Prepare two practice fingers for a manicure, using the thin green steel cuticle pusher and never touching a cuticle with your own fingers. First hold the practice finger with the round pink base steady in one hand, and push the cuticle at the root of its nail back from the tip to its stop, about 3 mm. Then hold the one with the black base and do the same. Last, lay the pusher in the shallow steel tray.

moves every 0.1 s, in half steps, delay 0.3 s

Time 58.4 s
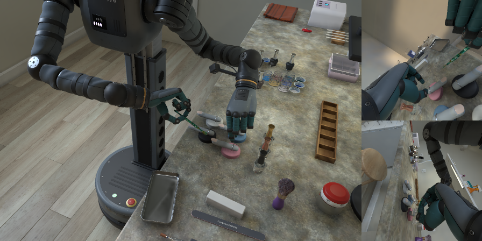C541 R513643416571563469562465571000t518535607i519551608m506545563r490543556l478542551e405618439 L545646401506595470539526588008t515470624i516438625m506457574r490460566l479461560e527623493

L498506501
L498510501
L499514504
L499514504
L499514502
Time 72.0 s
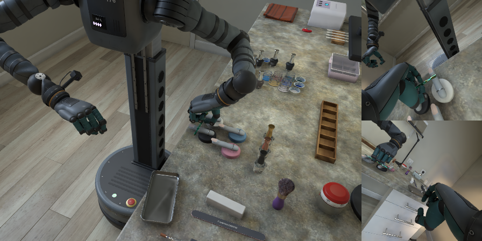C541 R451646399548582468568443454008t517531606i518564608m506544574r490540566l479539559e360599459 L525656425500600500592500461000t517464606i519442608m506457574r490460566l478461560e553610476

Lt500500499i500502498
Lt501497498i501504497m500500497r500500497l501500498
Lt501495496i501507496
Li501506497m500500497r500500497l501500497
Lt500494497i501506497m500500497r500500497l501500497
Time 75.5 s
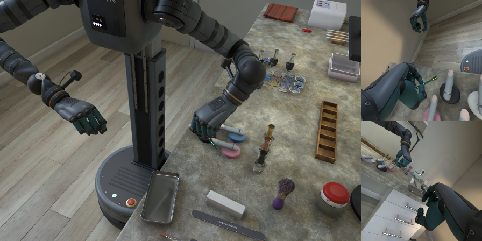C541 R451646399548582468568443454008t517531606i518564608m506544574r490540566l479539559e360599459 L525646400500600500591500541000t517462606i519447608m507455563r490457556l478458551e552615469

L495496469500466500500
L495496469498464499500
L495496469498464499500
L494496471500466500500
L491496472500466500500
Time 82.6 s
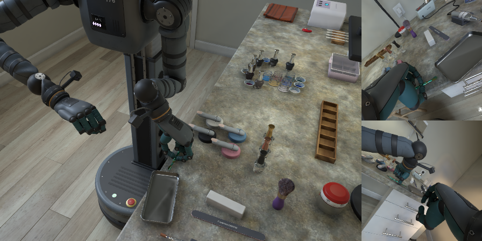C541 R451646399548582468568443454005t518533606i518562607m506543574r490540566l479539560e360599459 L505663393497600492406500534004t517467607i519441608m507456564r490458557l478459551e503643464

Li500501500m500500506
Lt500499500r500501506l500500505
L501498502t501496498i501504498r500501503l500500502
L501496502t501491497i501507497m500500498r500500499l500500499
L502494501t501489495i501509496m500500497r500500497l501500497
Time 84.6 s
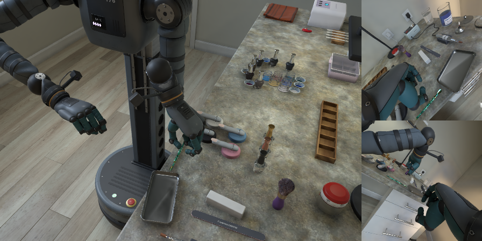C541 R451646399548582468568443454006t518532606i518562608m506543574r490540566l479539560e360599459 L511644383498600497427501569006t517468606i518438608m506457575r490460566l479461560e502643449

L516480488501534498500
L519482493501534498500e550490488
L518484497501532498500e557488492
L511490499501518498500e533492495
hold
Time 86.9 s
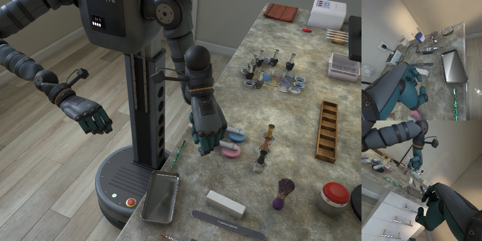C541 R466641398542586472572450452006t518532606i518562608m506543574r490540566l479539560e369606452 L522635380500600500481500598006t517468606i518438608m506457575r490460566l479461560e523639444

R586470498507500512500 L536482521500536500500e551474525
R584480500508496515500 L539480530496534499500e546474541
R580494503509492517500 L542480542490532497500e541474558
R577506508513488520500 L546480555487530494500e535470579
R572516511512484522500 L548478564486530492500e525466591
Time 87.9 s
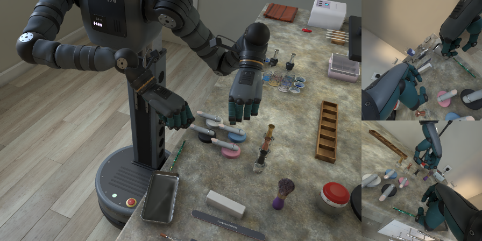C541 R508638399513599494589486457006t518532606i518562608m506543574r490540566l479539560e414594426 L545626399505599487539510592006t517468606i518438608m506457575r490460566l479461560e542625472

hold
hold
hold
hold
L499500504
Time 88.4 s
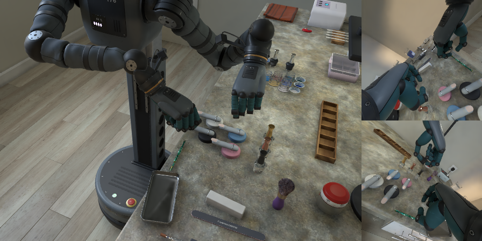C541 R509638399513599494589486457006t518532606i518562608m506543574r490540566l479539560e415594426 L546626400506599486540510591006t517468606i518438608m506457575r490460566l479461560e542624473

hold
L497498503
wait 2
Lt500500501i500499501
Lt500505507i498493509
Lt500519516i497478517
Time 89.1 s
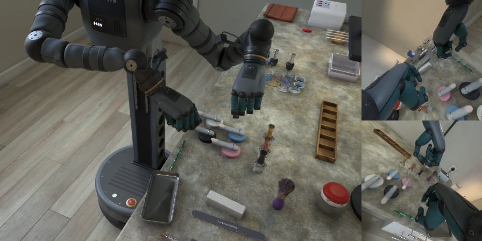C541 R509638399513599494589486457006t518532606i518562608m506543574r490540566l479539560e415594426 L546626400506599486540510591006t517468606i518438608m506457575r490460566l479461560e542624473

Lt502534517i497464515
Lt498537510i499466506
Lt499526502i501481500
Lt497513498i501492498
hold
hold
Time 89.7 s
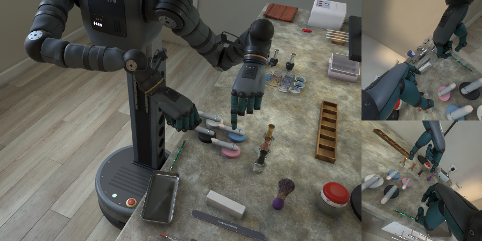C541 R509638399513599494589486457006t518532606i518562608m506543574r490540566l479539560e415594426 L546626400506599486540510591065t517508624i515398625m506457575r490460566l479461560e542624473

hold
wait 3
R499502502e506510502 L499502502
R499514502e506522502 L499514502e502514499
R499530504e504532501 L499530504e502530499
R499540504e504542501 L499542504e501542498
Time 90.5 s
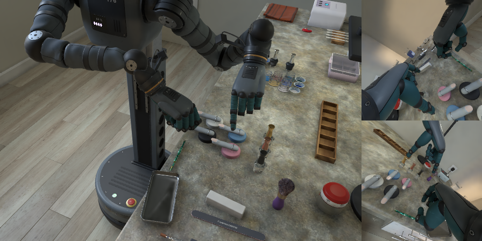C541 R509639399513599494589486457006t518532606i518562608m506543574r490540566l479539560e415595426 L546626400506599486540510591071t515512623i515395624m506457575r490460566l479461560e542625473

R499542502e504544501 L499542502e501544498
R499536502e504538499 L499536502e503538497
R499522504e502524499 L499522502e505524497
Le503508497
L499498504
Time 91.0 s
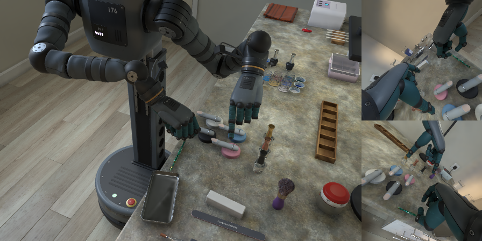C541 R509648399513599494589486457006t518532606i518562608m506543574r490540566l479539560e415606426 L546636400506599486540510591071t515512623i515395624m506457575r490460566l479461560e542635473

hold
hold
hold
R499500502
hold
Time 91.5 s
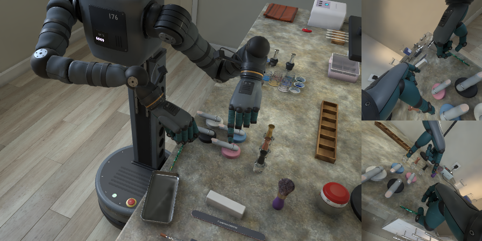C541 R509650399513599494589486457006t518532606i518562608m506543574r490540566l479539560e415607426 L546637400506599486540510591071t515512623i515395624m506457575r490460566l479461560e542636473

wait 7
R498508501500498500500 L499504502t500492501i500509501
R498516501500494500500 L498508501t500486501i500514501
R497522503500494500500 L498510501499502502500t500484501i500516501
R497524503498492499500e502522507 L498510501t500487500i500514500
R498524501498492499500e505528510 L499512502t500487500i500514500
R498524501500492500500e505524510 L499512502t500486500i500513500
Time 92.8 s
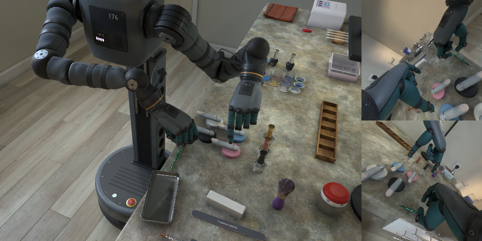C541 R509653399513599495591486460006t518532606i518562608m506543574r490540566l479539560e415608427 L546639400506599486540510591056t515502624i515406625m506457575r490460566l479461560e541637474

R497520503500492500500 L499510502t500487500i500513500
R497516503 L499506502t500489500i500510500
R498508501500498500500 Lt500491500i500504500
R499500502 L497500503t500499500i500503500
Lt500498500
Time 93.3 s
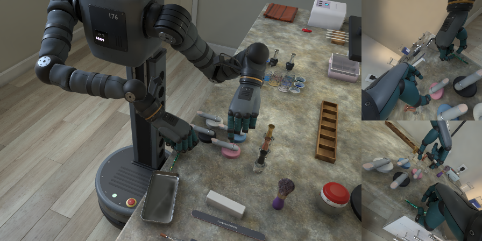C541 R508659399513599495593486466006t518532606i518562608m506543574r490540566l479539560e416614429 L546642400505599486541511591026t515482624i515426625m506457575r490460566l479461560e539638475

Lt500498499i500504499m500500499
Lt501485497i501514497m500500497r500500498l500499498
R499500502 Lt500497500i500502500m500499500r499500500l500499500
R499504504 Lt501488498i501510498m500499499r500500498l500499498
R499508504 Lt499507502i499493502m500500502r500500501l500500501
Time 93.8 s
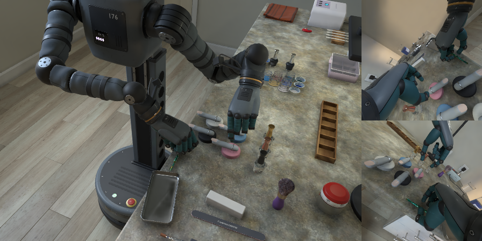C541 R508660399513599496593486467006t518532606i518562608m506543574r490540566l479539560e416614429 L545642400505599486541511591017t515476624i516432625m506457574r490460566l479461560e539638475

R497510503 Lm500500501
R499512504e504516507
R499510502e506516508 Lt500503500
R499506502498500501500
R499506502
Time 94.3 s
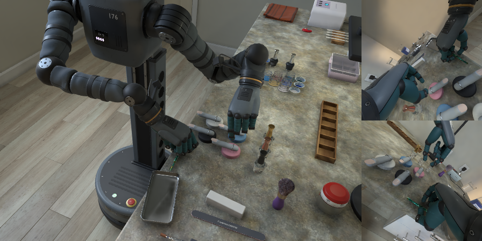C541 R508662399513599496593486467006t518532606i518562608m506543574r490540566l479539560e416616430 L545642400505599486541511591014t515474624i515433625m506457574r490460566l479461559e539638475

R499498502500500500500
hold
hold
hold
hold
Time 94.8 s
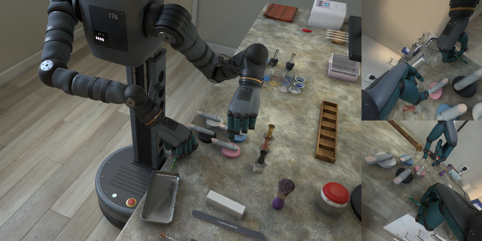C541 R508663399513599495593486467006t517532606i518562608m506543574r490540566l479539560e416616430 L545642400505599486541511591016t515475624i515432626m506456574r490460566l479461559e539638475

hold
R499500504t500502500i500498500
Rt500505500i500495500
hold
Ri501495500
R499500502i501495500
Rt500501500i501495500
Rt500501500i500498500
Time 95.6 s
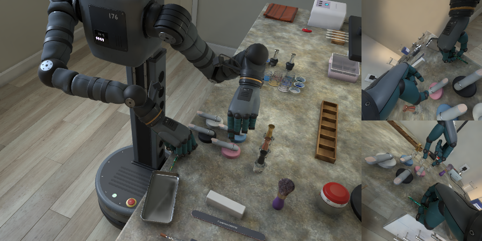C541 R508663399513599495593486467000t518536606i518558608m506543574r490540566l479539560e416616430 L545642400505599486541511591016t515475624i515432626m506456574r490460566l479461559e539638475

Rt500499499i500499499
Rt500501498i500497498m500500498r500500498l500500498
Rm500500497r500500497
Rt501503499i501496499m500500497l501500497
R498500501t501504498i501496498m500500497r500500497
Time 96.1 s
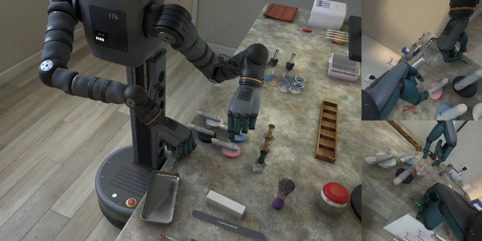C541 R508663399513599495593486467000t517536605i519554608m506543573r490540565l479539559e416616430 L545642400505599486541511591016t515475624i515432626m506456574r490460566l479461559e539638475

Rt501505498m500500497r500500497l501501498
R499502504t501506498i501495498m500500497l500500498
Rt501507497i501494497m500500497r500500497l500500498
Rm500500497l500500498
Rm500500497r500501497l500501498
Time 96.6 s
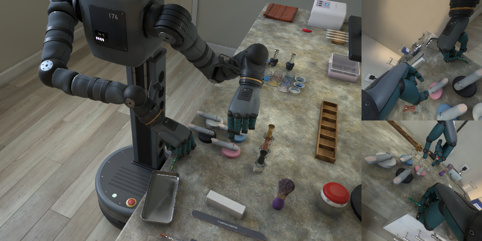C541 R508663399513599495593486467000t518536606i519554608m506544569r490540561l479540556e416616430 L545642400505599486541511591016t515475624i515432626m506456574r490460566l479461559e539638475

hold
Rm500501498r500501498l500501498
R499500502t501508496i501492495r500501499 Lt500499500i500501500
R499496502t501510495i501491494m500501500r499502499 L499500502501500502500
R499490502t501511495i501490494m500500501r499501501l500500501 L499504502503500505500
R499482504i502489494m500500502 L499508502502502507500
R499478504t501512494i501489493 L501508502503502509500
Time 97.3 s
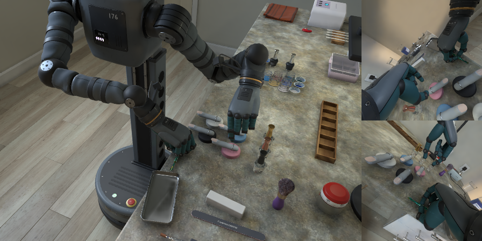C541 R508663399513599495593486467000t518537606i519554608m506545564r490542557l478541552e416616430 L545642400504599486541511591015t515474624i515432626m506456574r490460566l479461559e539638475

R500472506503498497500 L501508502503500509500
R503462511507496492500t502513492i502488491 L499508502503500509500
R504454516509494490500 L499508502503500509500
R504452522512494489500t502514492i501486491e494482492 L502508501504502507500
R509464534512494487500e492480491 L502510501504502507500
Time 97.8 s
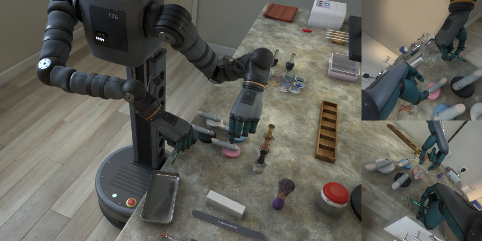C541 R509656400516599498593484468000t518537606i520554608m506545566r490542559l478541553e415614429 L545645400496599490540511591015t515474624i515433626m506456574r490460566l479461559e540638474

R512478543512496487500t503515491i503485490e494496498 L499510502503500509500
R516486551512496487500e499510504 L499512502504500507500
R517490555512494489500t503516489i503485488m500500499r500500499 L499516502503500505500
R516494557512494489500 L499522502
R517494555512494487500t502517489i504484488l501500499 L499526502
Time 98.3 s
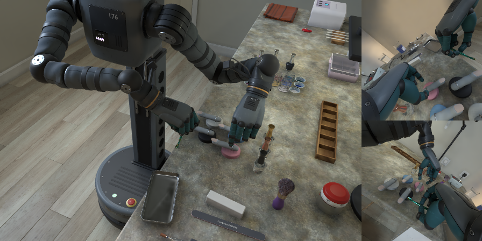C541 R512647410527596510593477470000t518537607i519553609m506545566r490542559l478541553e412612428 L546648400487599494540510591015t515474624i515433626m506456574r490460566l479461559e540638473

R514494546511496491500t502518488m500500499r500501499 L499522502
R509496532508496494500i504483487 L499516504
R504498520
R502498509501500498500t502519487i504482486m500500499l500501499 L499504502
Rt502520486r500500499
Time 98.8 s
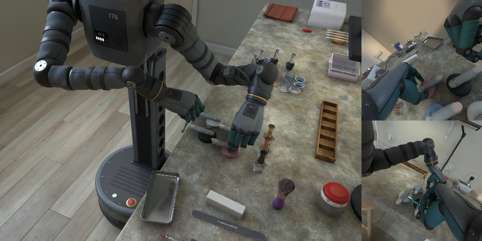C541 R517645424535591521592471473000t518537606i519553608m507545565r490543557l479541552e413617430 L546654400486599495540511591014t515474624i515433626m506456574r490460566l479461559e538640474

Ri504481485
Rt502521485m500500499
hold
L501504502501500502500t500497501i500505500
L502504499507502504500
L502502499507502504500t500496500i500506500
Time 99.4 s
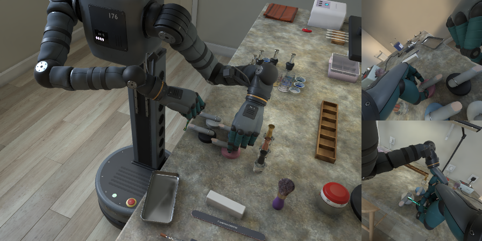C541 R517645424536591521591470472000t518537606i519553608m507545563r490542557l478542551e413618431 L546654400487599495540510591014t515474624i515433626m506456574r490460566l479461559e538639474

L502504501503500503500t499494500i500506500
Lt499493499i500501499
L499504502500500500500t498493499i500501499
Lt498491499
Li500501500
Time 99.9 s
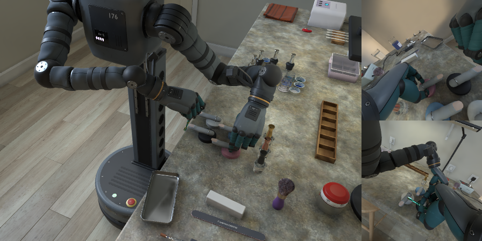C541 R517645424536591521591471472000t518537606i519553608m507545563r490542557l478542551e413618431 L546654400484599499541507591011t517472625i515437626m506456574r490460566l479461559e540638472

Li500501500
Lt499490499
Lt499490499
L498502499t499489498
L498500499t499487498
L498498499t499488496i501507498
Lt499485495i501510497m500500497r500500498l500500498
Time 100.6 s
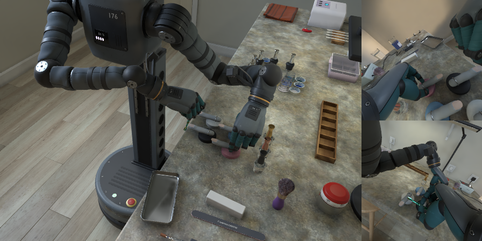C541 R517645424536591521591471472000t518537606i519553608m507545563r490542557l478542551e413618431 L546654400484599500541507591009t516470627i515435626m506456574r490460566l479461559e540638472

Lt500487496r500500497
Li501510498m500500497l500500497
Lt500489497m500500497r500500497
Lm500500497l501499498
Lr500499498
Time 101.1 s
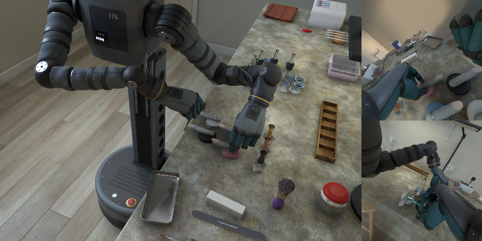C541 R517645424536591521591471472000t518537606i519553608m507545563r490542557l478542551e413618431 L546654400484599500541507591003t516465625i515438625m506456572r490460564l478461557e540638472

R499500502
hold
L495500494500504500500
L485500481500510500500
L474500469500516500500
L467500463500520500500m500500499r500500499l500500499
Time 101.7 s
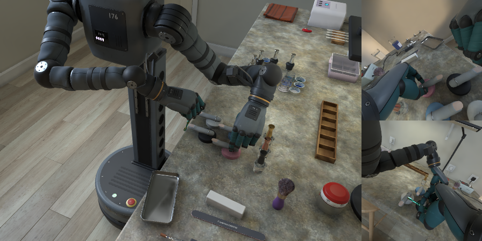C541 R517645424536591521591471472000t518537606i519553608m507545563r490542557l478542551e413618431 L546654400484599499541507591003t516465625i515438626m506456569r490459561l479460555e541638472

L466500467498522499500t502488497
L471500477498524499500m500500498r500499498
L475498486500524500500l500500499
L476500491500522500500i501507498
L477500493499522502500
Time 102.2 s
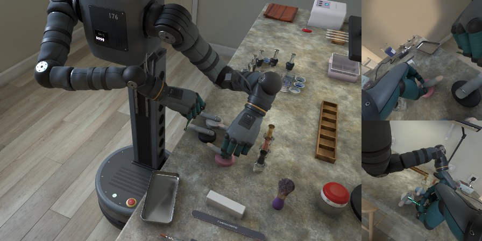C541 R517645424536591521591471472000t518537606i519553608m507545563r490542557l478542551e413618431 L539654391485599502556507582003t515466625i515439626m506456568r490459561l479460555e545637463

R499500502501500498500 L478500496499524502500t503488497
R500500500503500497500 L478500496500524500500
R500500500503500497500 L478500496498524499500m500500501r499500501l500500501
R500500500503500497500 L478500496498522499500
R502498501503498497500 L478500496500522500500
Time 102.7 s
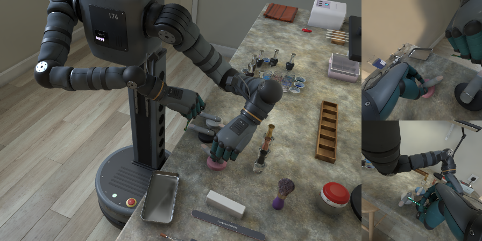C541 R517645424537590522591470472000t518537606i519553608m507545563r490542557l478542551e413618431 L533653389485599506574507567003t515465626i515438626m506456567r490458559l479460554e548635457

R502498501504498495500 L478500498500524500500e516482482
R501500502504500495500 L478500498499524502500e521476485
R500500500505500497500 L478500498499522502500
R502498501505500497500 L478500498500522500500i501508497
R502500501503500497500 L477500500500522500500
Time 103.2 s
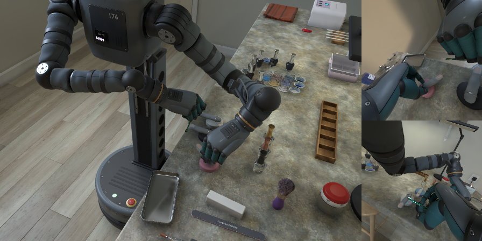C541 R518645423540588526590467471000t518537606i519553608m507545563r490542557l478542551e413620432 L527653387487599509588507547003t516465626i515438626m507456568r490458560l478460555e552631451

R500500500503500497500 L477500500499524502500
R500500500503500497500 L477500500498524501500
R502500501504500495500 L477500500498522499500
R502498501504500495500 L477500501500522500500
R500500500503500497500 L479500502500524500500e507484477
